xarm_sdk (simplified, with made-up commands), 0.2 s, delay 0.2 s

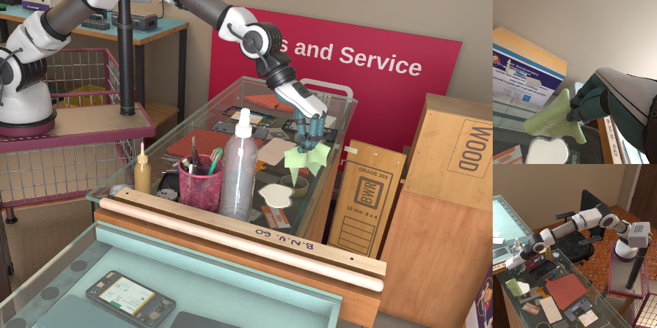R 897 439 1033, 9 5 -99, 86 50 10, 0, tips 15 40 126, 22 52 126, 4 48 126, -13 47 121. Camera 1604 -86 1441, -77 42 -48, 43 90 10
arm.set_servo_cartesian([896.9, 439.2, 1033.5, 174.1, 0.1, 119.9])
arm.set_gripper_position(0)
arm.move_thumb(15.3, 39.6, 126.3)
arm.move_index(22.0, 51.9, 126.2)
arm.move_middle(4.0, 48.2, 126.3)
arm.move_ring(-12.6, 46.8, 121.4)

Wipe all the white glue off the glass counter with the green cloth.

arm.set_servo_cartesian([874.7, 431.9, 1028.6, 174.7, -0.3, 119.9])
arm.move_thumb(15.5, 56.0, 121.4)
arm.move_index(20.8, 41.6, 122.1)
arm.move_middle(4.7, 44.2, 124.3)
arm.move_ring(-12.5, 46.5, 121.2)
